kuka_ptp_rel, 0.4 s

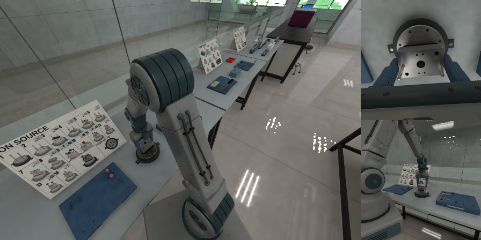R joints -24 22 -4 120 3 38 -12, 458 145 99, 0 0 -100, 49 -87 0, 78. Torso joints 534. Base. Camera -1 120 698, 65 -26 -71, -37 -93 0

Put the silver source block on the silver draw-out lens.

PTP_REL {A1 0.02, A2 0.47, A3 0.02, A4 -0.06, A5 0.01, A6 -0.26, A7 0.00}
GRIP(91.8)
